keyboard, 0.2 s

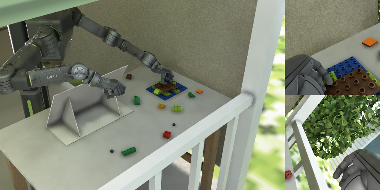R -108 803 1220, 34 94 -1, 94 -34 -1, 15, tips 14 20 91, 14 59 91, 5 37 62, -8 34 55, -17 33 50. L 154 1040 1724, 25 93 -28, -74 0 -67, 15, tips 14 -19 90, 14 -57 91, 5 -37 62, -8 -34 55, -18 -33 50. Base. Camera 1077, 0 55 84, 100 0 0

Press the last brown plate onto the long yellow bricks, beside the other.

L> f5 w1 x4 thumb 0 -1 -1 index 1 5 -2 middle 0 0 -2 ring 0 0 -2 little 0 0 -1
